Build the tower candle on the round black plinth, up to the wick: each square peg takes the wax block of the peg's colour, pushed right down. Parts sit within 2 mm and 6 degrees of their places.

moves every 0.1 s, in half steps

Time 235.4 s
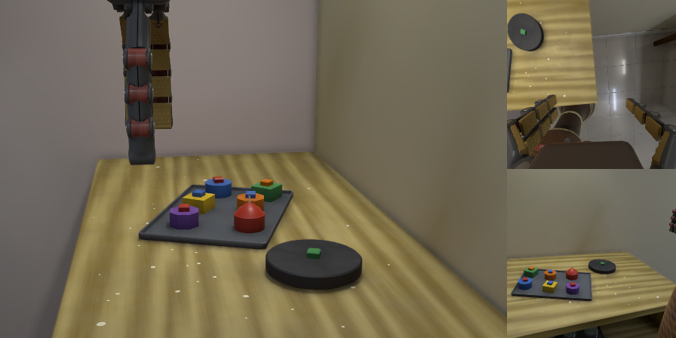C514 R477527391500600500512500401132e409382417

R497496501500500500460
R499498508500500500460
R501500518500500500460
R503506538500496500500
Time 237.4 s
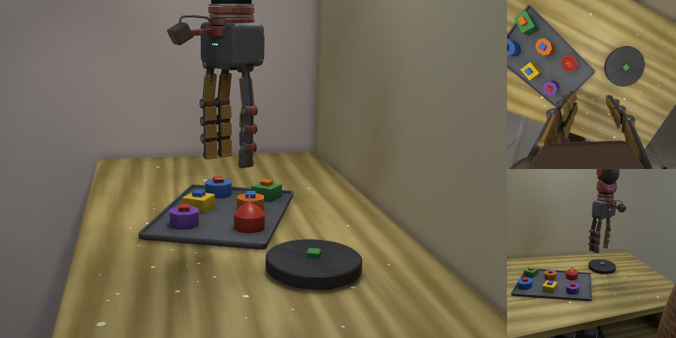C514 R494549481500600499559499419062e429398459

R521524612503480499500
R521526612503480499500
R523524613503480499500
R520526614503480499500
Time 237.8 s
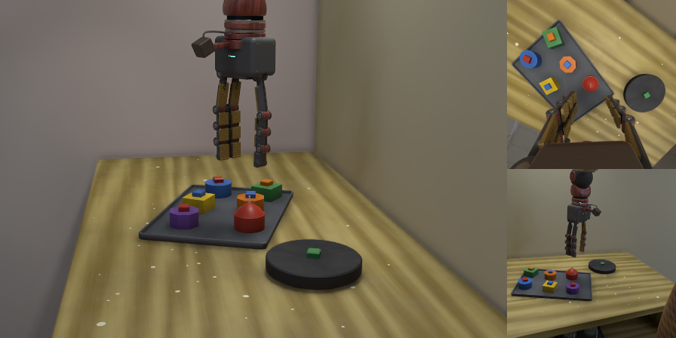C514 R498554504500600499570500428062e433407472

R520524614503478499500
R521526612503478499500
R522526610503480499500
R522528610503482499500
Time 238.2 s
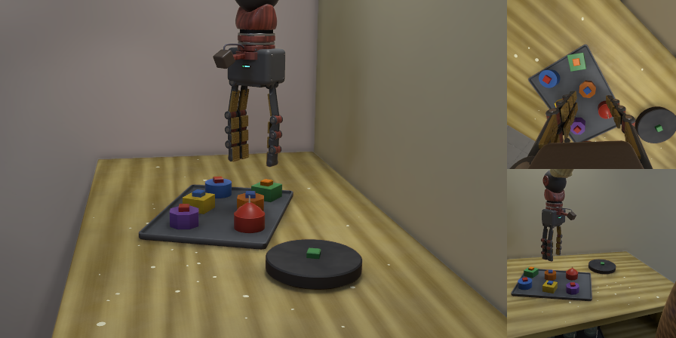C514 R503561527500600499579500439062e436418485

R520530609503482499500
R517534599503486499500
R513536580503490499500
R508534552503494499500
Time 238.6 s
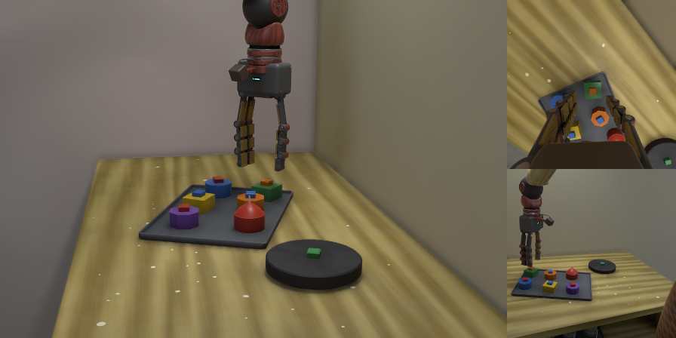C514 R506568546499600499584500446062e439432496

R505526524
R502514505
R499504497
R499496497501500498500
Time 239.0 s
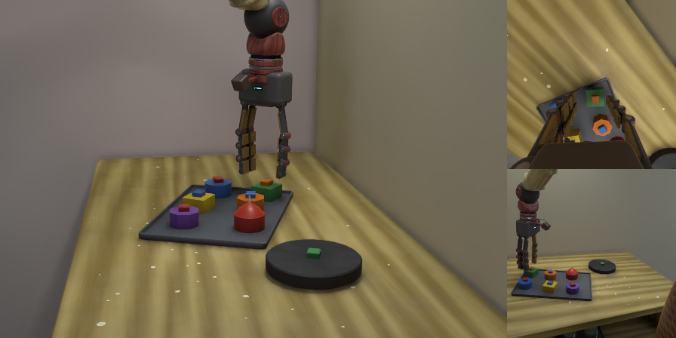C514 R507572548500600500585500447062e440437498

hold
hold
hold
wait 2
R500500496
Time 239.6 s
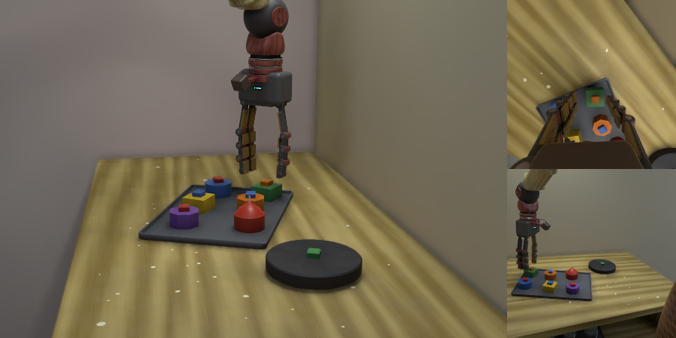C514 R507572548500600500585500447062e440437498

R501504492500498500500
R503508488
R504508486
R503514488
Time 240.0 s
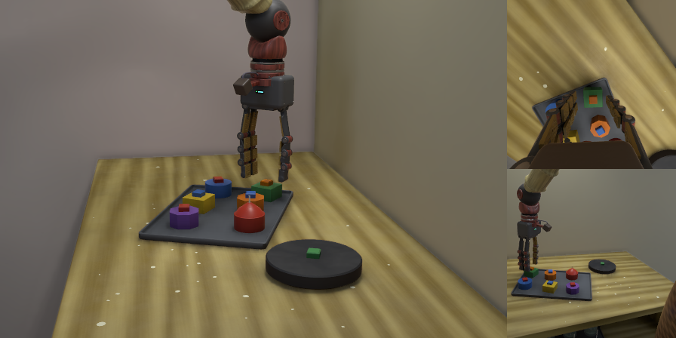C514 R508574547500600500585500448062e441438498

R501524494500500500460
R497526497500498500460
R496520498500498500460
R499508497
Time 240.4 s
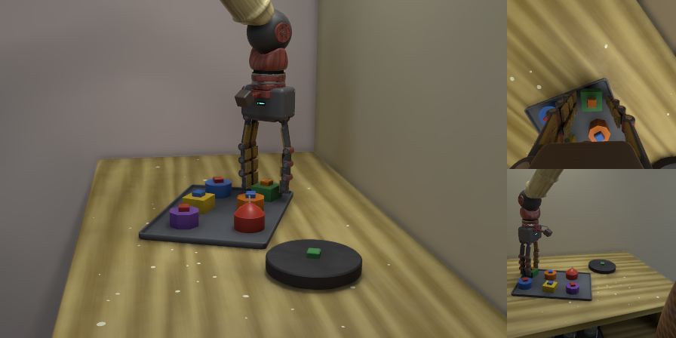C514 R508579547500600500586500448062e442442498

hold
R499496497501500498460
R496494498501500498460
R496496498500500500460
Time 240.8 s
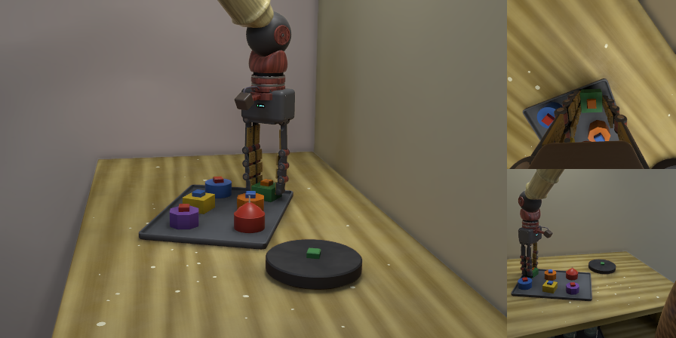C514 R508580546500600500586500449044e442442498

R499496497500502500490
R499496497500502500490
R499496497502500501490
hold
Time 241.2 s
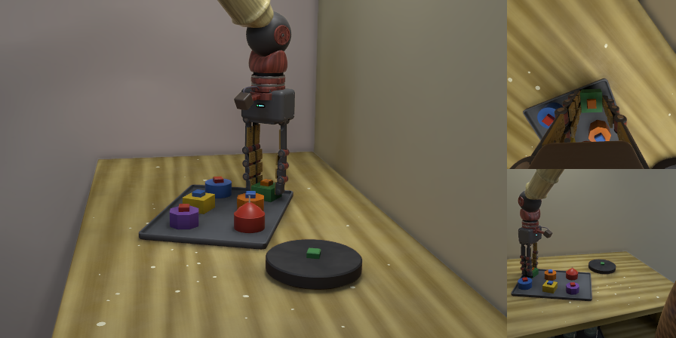C514 R508580546500600500585500448043e442443498

hold
R497494497
R497486497
R498474495
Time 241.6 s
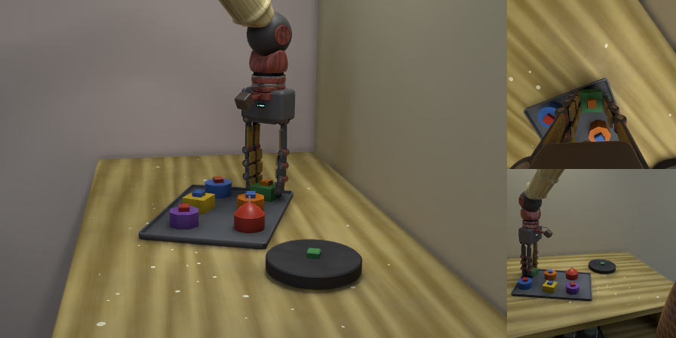C514 R508579546500600500586500448043e442442498

R502456486
R507444470
R517442442
R524450415
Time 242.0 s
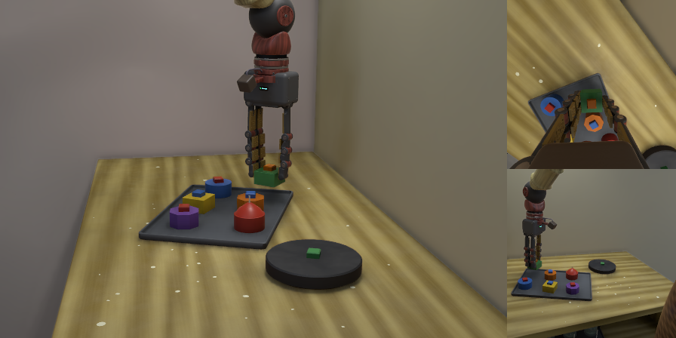C514 R510570541500600500586500448043e441434494

R530464397
R531470394
R532478392
R532478392498500499500
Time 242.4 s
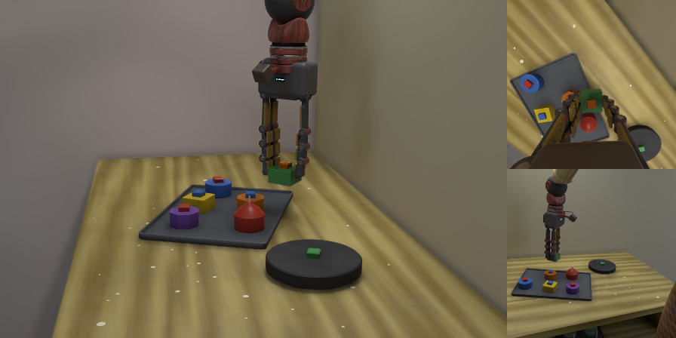C514 R517564520500600501586501448043e444427482

R530482391
R532482392
R532486392
R532490392
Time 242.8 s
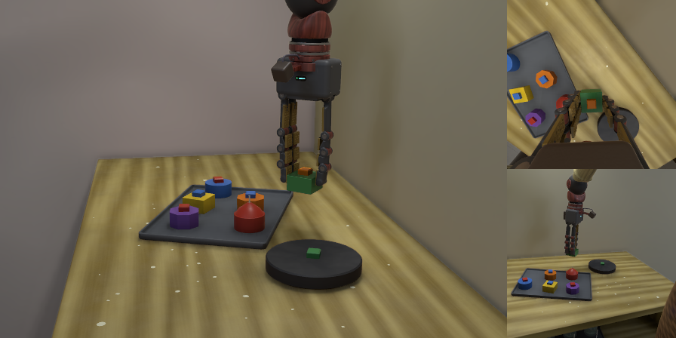C514 R523562498500600500586501448043e448424470

R532492392
R531496395
R526506411
R518516429
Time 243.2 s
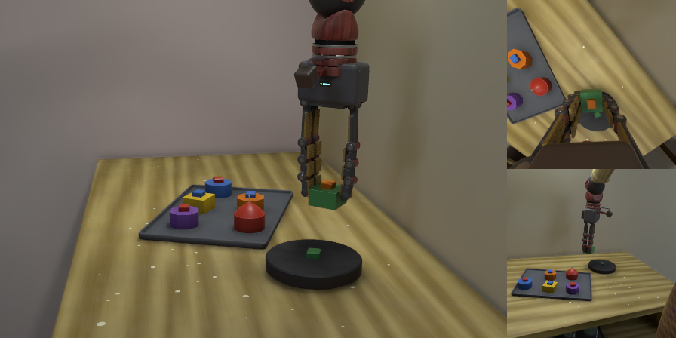C514 R530562478499600500586501448043e451424459

R510520458
R504516482
R499510497
hold
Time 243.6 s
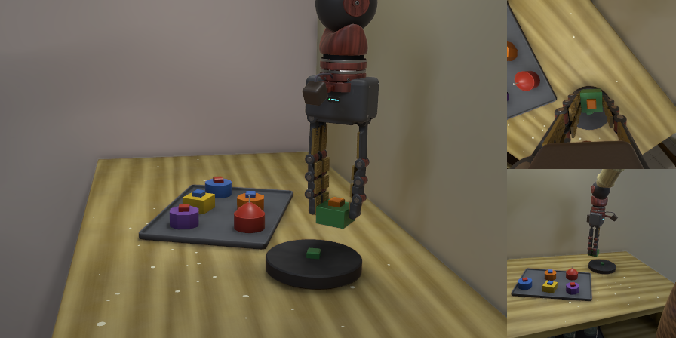C514 R532566472499600500586500448043e453427456

hold
hold
hold
hold
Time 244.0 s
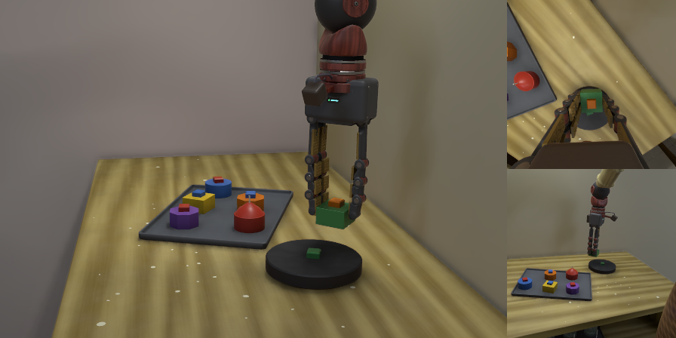C514 R532566472500600500586500448043e453427456

hold
R497492497
R495492496
hold
hold
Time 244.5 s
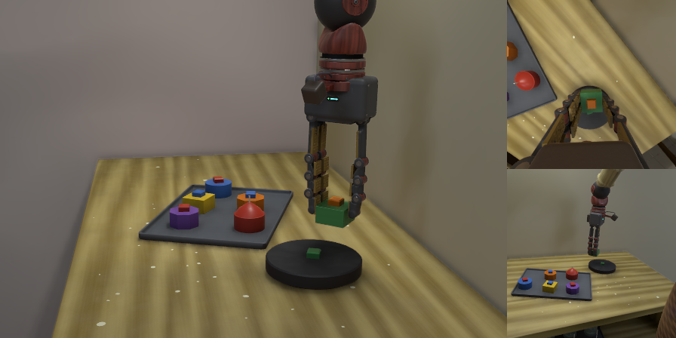C514 R531565472500600500586500448043e453427456

hold
hold
hold
hold
R484500482500486500500
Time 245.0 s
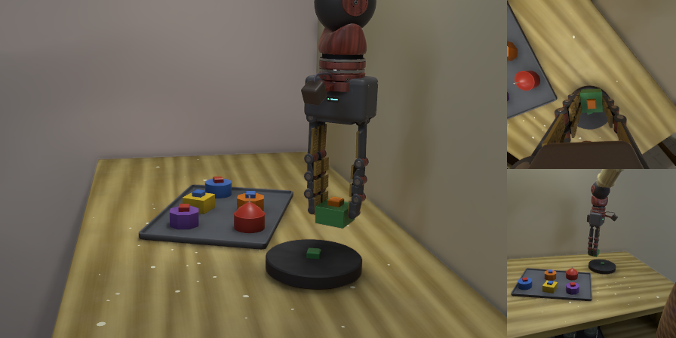C514 R531566472500600500586500449043e453427456

R471506467500472500500
R462510457503466499500
R466510459501466498500
R471514466500472500500
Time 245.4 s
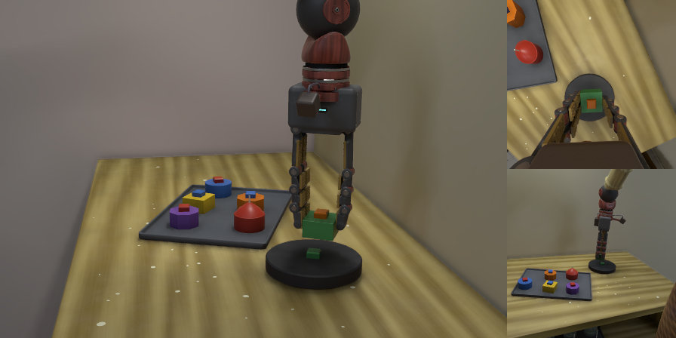C514 R525568465501600500595500470043e451424452

R480516476499480502500
R489514486499490502500
R494510493
R497504497
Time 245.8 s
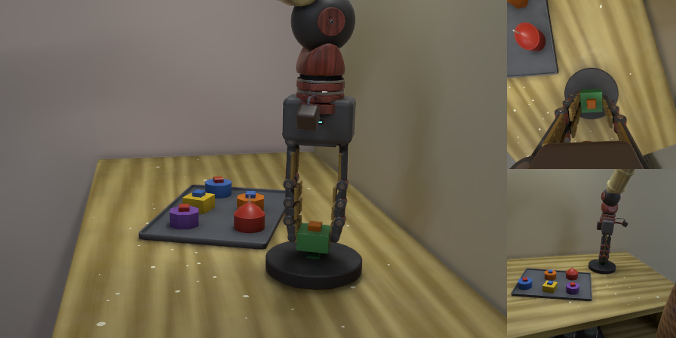C514 R523572462499600500597501476043e452425451

R496502498501500498500
R498502499
R498506499
R497510497
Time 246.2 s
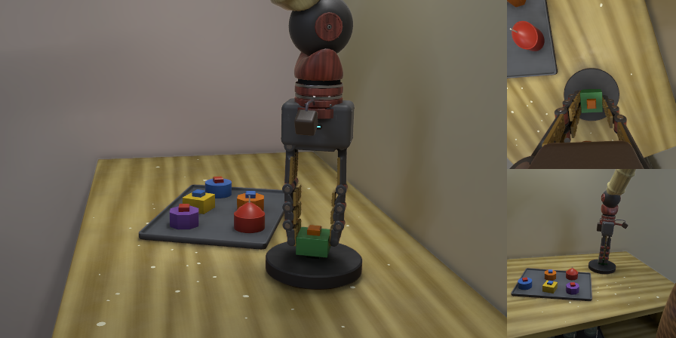C514 R523573462500600500597500476043e452426451

R495512498
R493514497
R491516496
R491516496
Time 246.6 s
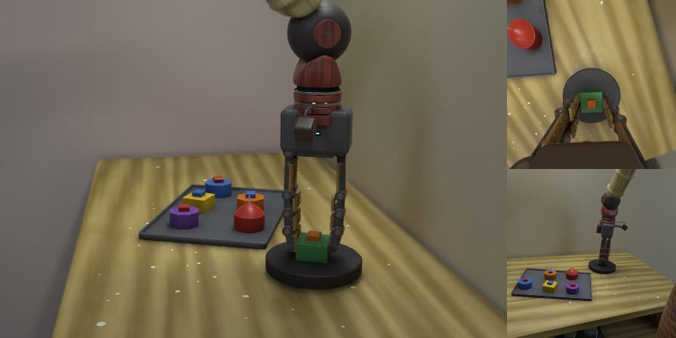C514 R523575462501600500597499476043e453427451

R491516496
R491518496
hold
hold
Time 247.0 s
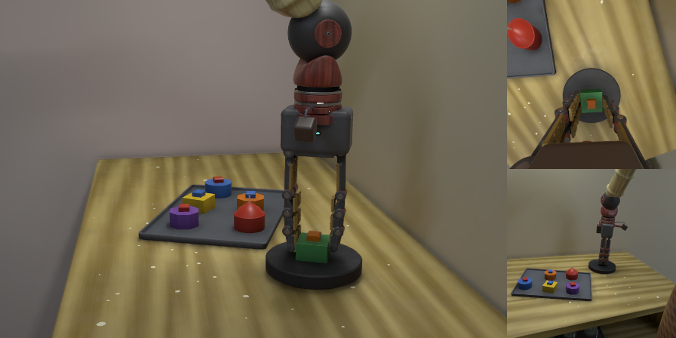C514 R523575463500600500597500476043e453428452

R493510497
R495502498
R496498498
R498494499
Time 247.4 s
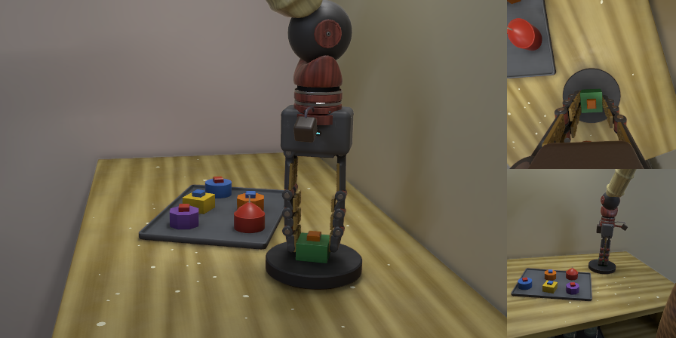C514 R523575463500600500597500476043e453427452

hold
hold
hold
R496494498500500500523
hold
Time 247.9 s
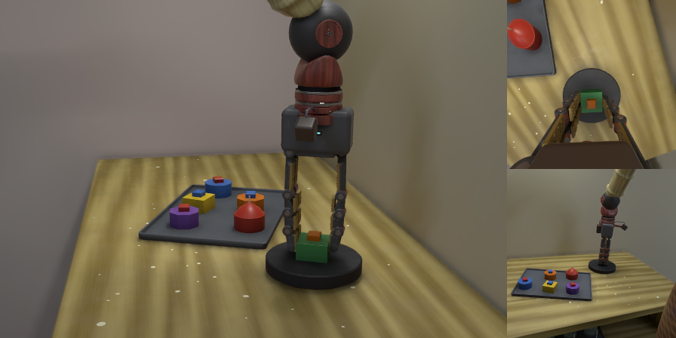C514 R523575463500600500597500476043e453427452

R498496499
hold
R497492497
R497482497
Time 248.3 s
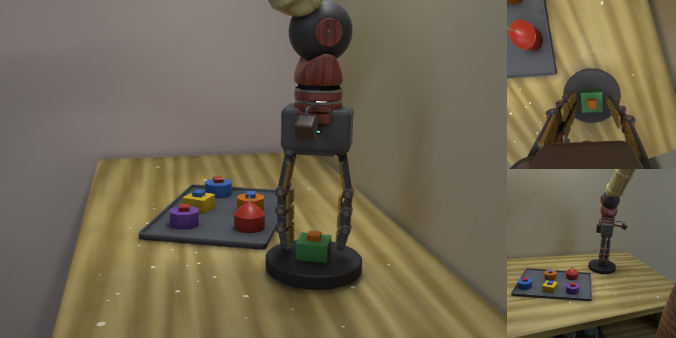C514 R523574463500600500597500476066e453427452

R497464503
R494444513
R486436537500498500500
R472444569500494500500
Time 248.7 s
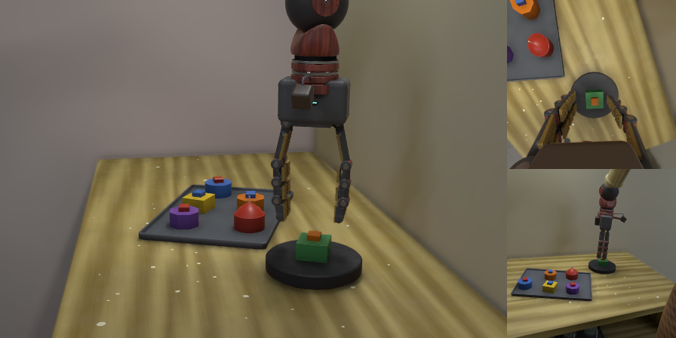C514 R521564468500600500597500477066e449420453

R464462596500490500500
R461478608500490500500
R461490609502490501500
R461496608502488501500
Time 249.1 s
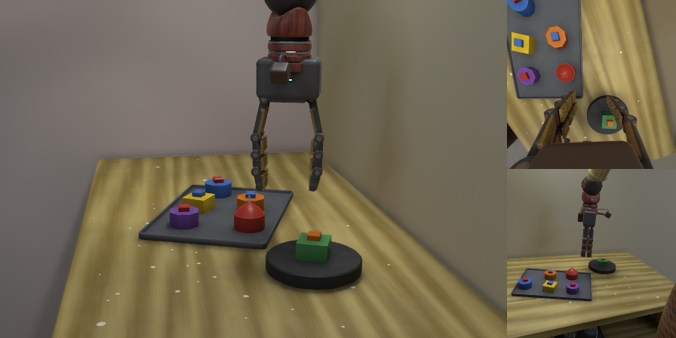C514 R514561490500600500599500484066e443416464

R460500607502488501500
R459504609502488501500
R459506609502490501500
R460510607502490501500
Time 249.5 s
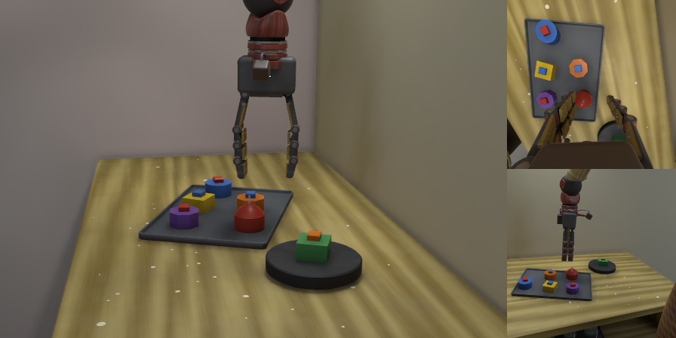C514 R506562512500600500600500492066e439418477

R463518595502490501500
R471528577502492501500
R481530548
R490528522
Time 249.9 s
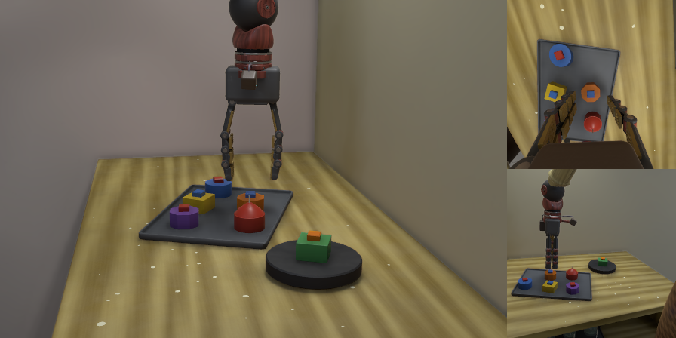C514 R501568527499600500600501496066e438423486

R496516505
R497506497
R497498497501498498500
hold
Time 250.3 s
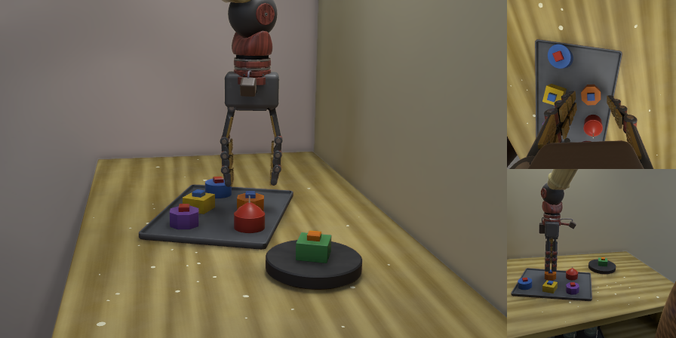C514 R501570527500600500600500497066e438425487

hold
hold
R499496497
R499498497
R497510497
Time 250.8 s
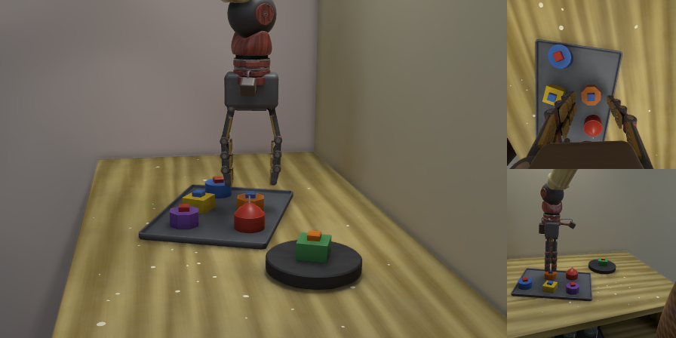C514 R501570527500600500600500497066e438425487

R495526496
R495534496
R499532497500500500460
R498524499500500500460
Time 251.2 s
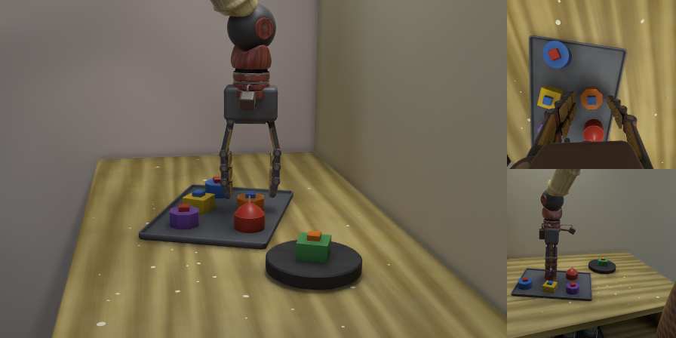C514 R500577527500600500600500497066e440430488

R498516499501500498460
hold
R495500496
R497496497500500500460
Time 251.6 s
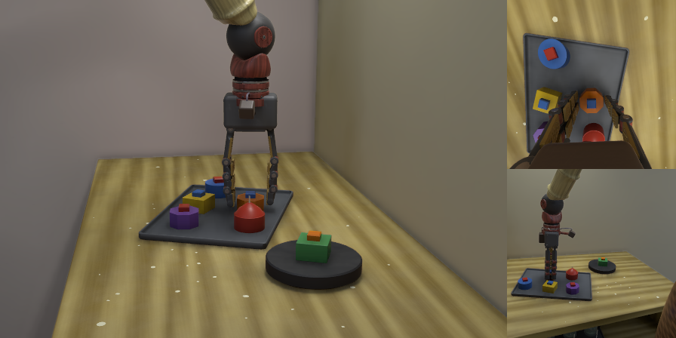C514 R500579527500600500600500497052e440431489

R497496497500500500460
R499496497500500500490
R499496497500500500490
R499496497500500500490
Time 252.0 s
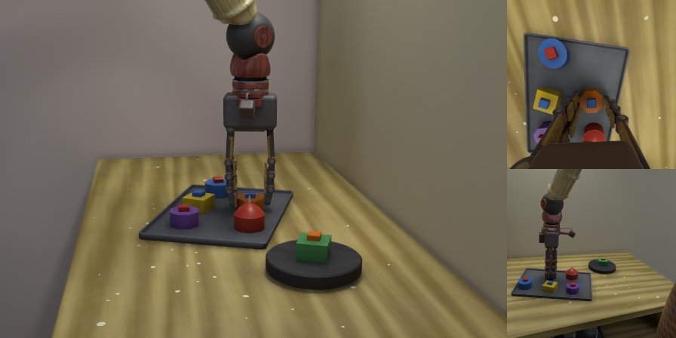C514 R500579527500600500600500497047e440431489

hold
hold
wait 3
R499490497
R499480497
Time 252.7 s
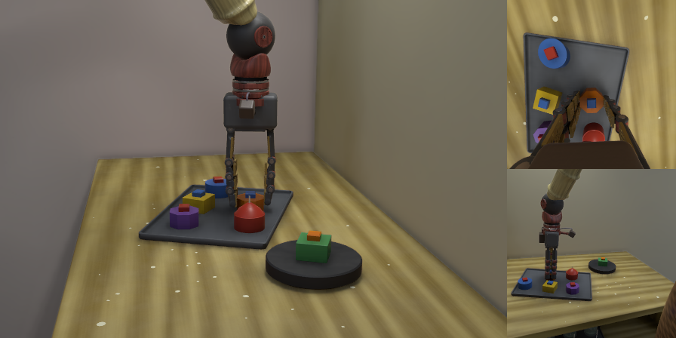C514 R500579527500600500600500497047e440431489

R500460496
R500438489
R510422467500502500500
R519424436499506502500
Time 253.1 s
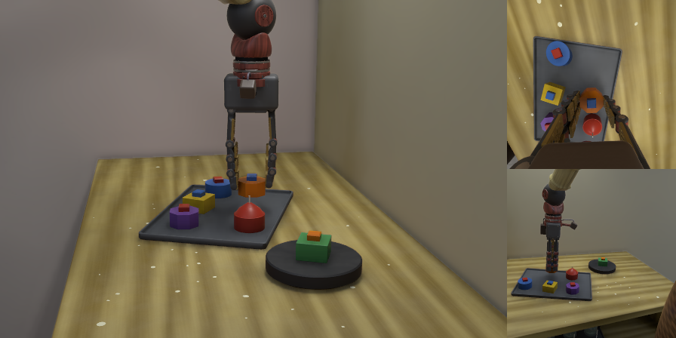C514 R501569524501600500600499497047e438423486

R529438408501510503500
R536456393500510500500
R538470388500510500500
R536478387498510499500
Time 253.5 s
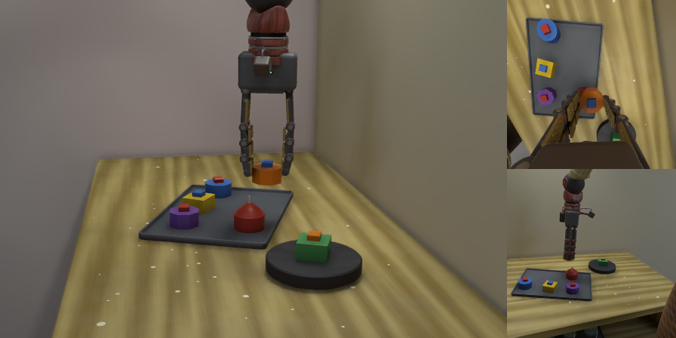C514 R508560504500600501600500490047e439416473

R536482387498512499500
R537484385498512499500
R537488385500510500500
R537494385500510500500
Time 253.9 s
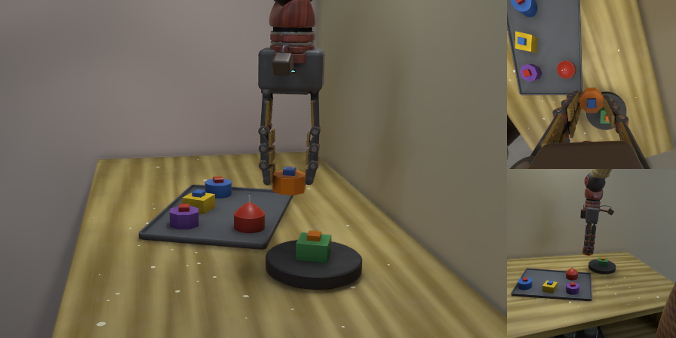C514 R516557482500600501598500482047e443414460

R535502395498510499500
R531512411498508499500
R519518436
R508524466
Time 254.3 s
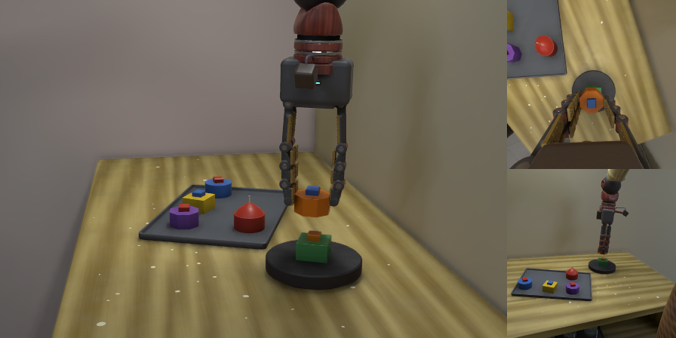C514 R522560463499600501597501477047e447417451

R503516488
hold
hold
hold
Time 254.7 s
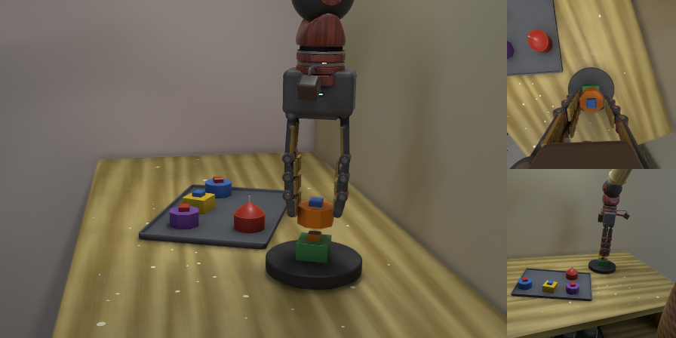C514 R523562462500600500597500477047e448419450

hold
hold
R496504498500498500500
R496512498500496500500
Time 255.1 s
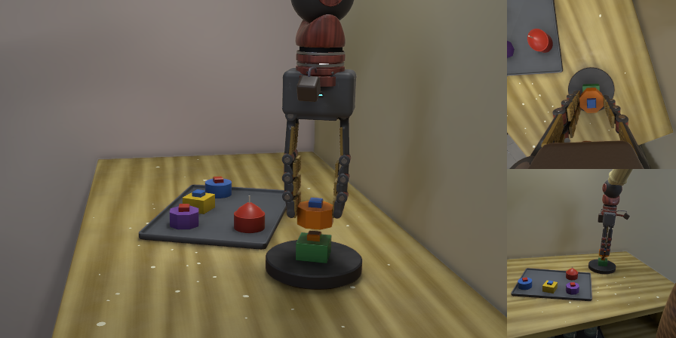C514 R523563462500600500598500478047e448419451

R496516500
R498512499
R499508497
R497508497
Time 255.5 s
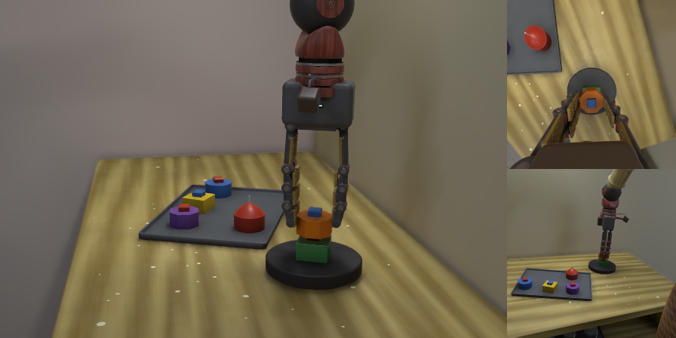C514 R523566462500600500598500479047e449421451

R495510498
R495512498
R493516497
R490520498
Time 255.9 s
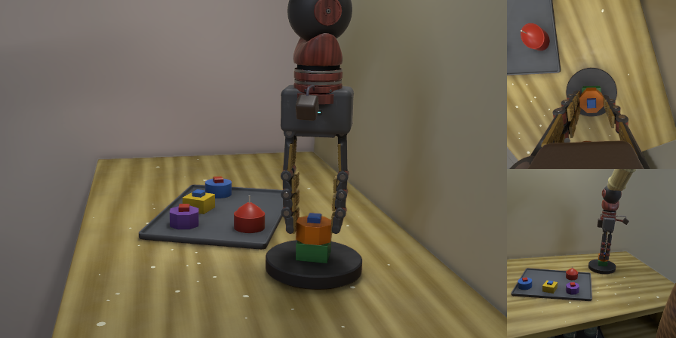C514 R523568462501600500598499479047e450423451

R490518498
R490520498
hold
hold
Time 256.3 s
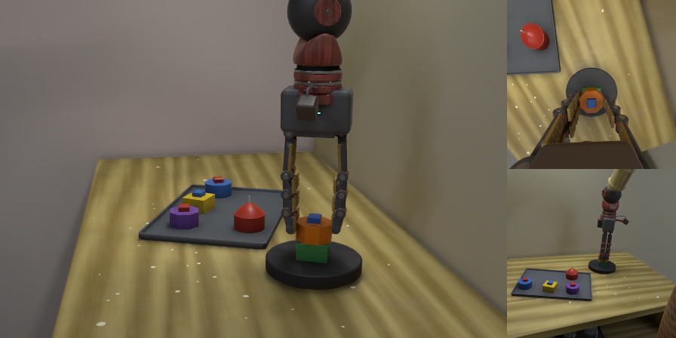C514 R523568462501600500598499479047e450423451

R493512497
R496504498
R496500498
R498496499
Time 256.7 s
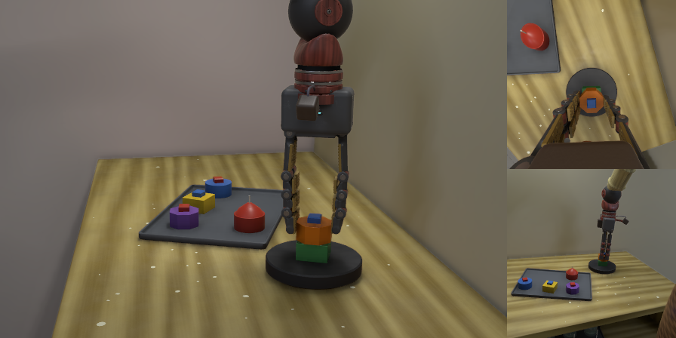C514 R523568462500600500598500479047e450423451

hold
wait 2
R498496499500500500523
hold
R499498497
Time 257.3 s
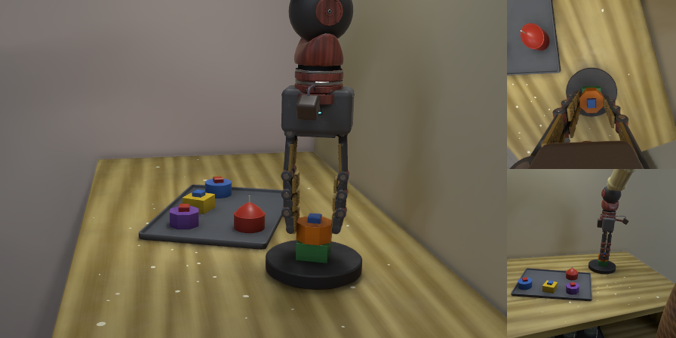C514 R523568462500600500598500479048e450423451

hold
R497492497
R496482498
R495466502
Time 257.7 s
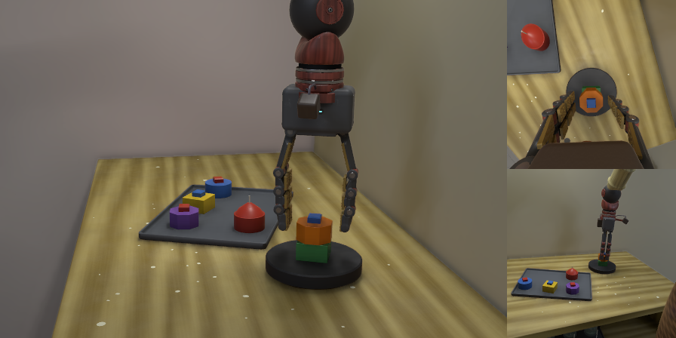C514 R523567462500600500598500479070e450422451

R491450511
R484444532
R473452562
R460468585
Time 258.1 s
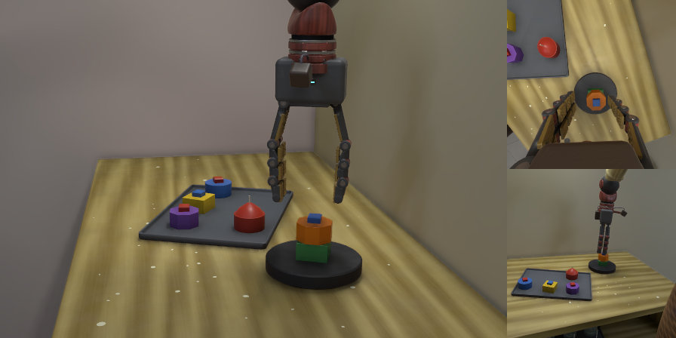C514 R520558469500600500598500479070e445415454

R455482598
R456492601
R454500600
R455502598
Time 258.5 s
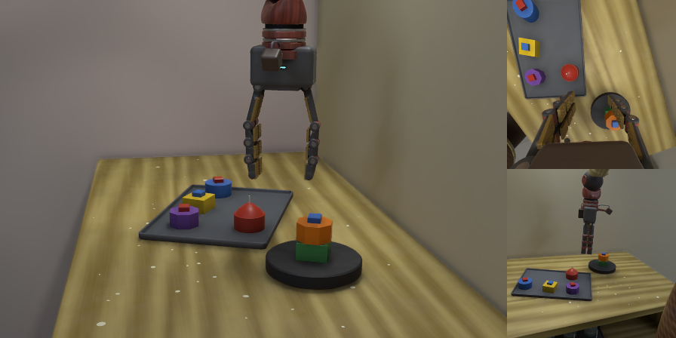C514 R511557490500600499598500479070e440413465

R455504598
R455504598
R454506600
R454508600
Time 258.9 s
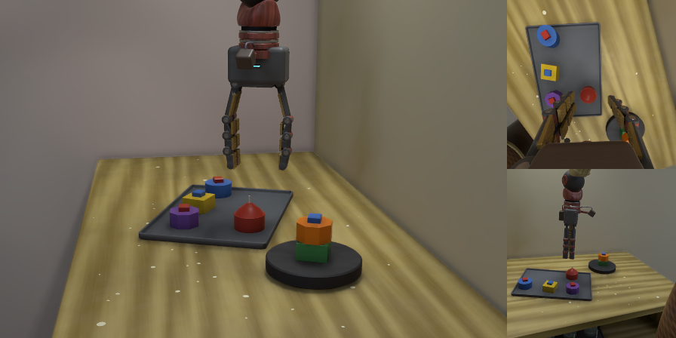C514 R502558510500600499598500479070e436414477

R455510598
R456512596
R455512598
R456514596
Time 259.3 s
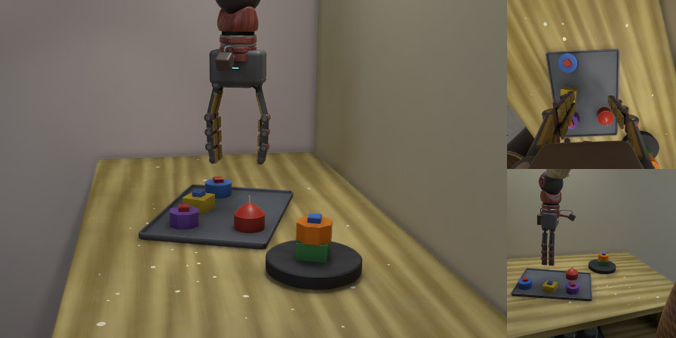C514 R494561531500600499598500479070e432417488

R456518594
R461522583
R467528566
R477528542
